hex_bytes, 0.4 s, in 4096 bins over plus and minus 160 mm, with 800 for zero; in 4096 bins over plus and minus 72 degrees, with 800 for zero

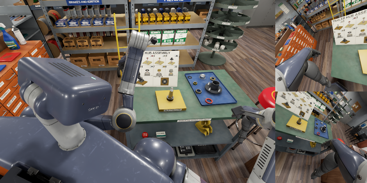R 385 484 301, 0 100 0, 33 0 94, 96, tips 15 -12 123, 21 106 124, 4 106 125, -13 107 122, -28 104 102. L -36 438 611, 10 99 -2, 59 -8 -80, 96, tips 15 12 123, 21 -106 124, 4 -106 125, -13 -107 122, -28 -104 102. Base. Camera 813, -1 69 73, 100 2 0

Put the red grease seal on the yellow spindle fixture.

8008008008008008000008008008008008008008008008008008008008008008008008008008008008000008008008008008008008008008008008008008008008008AB2B293A
